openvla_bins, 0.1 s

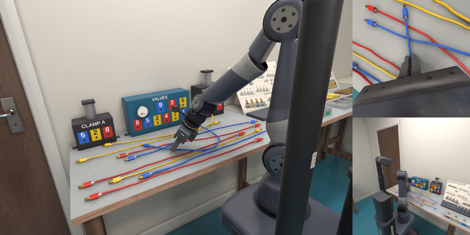R -10 121 804, -48 75 46, 34 -33 88, 5. Base. Camera 398, -7 -94 -33

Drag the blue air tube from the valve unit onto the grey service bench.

128 128 128 129 128 128 47 128 128 128
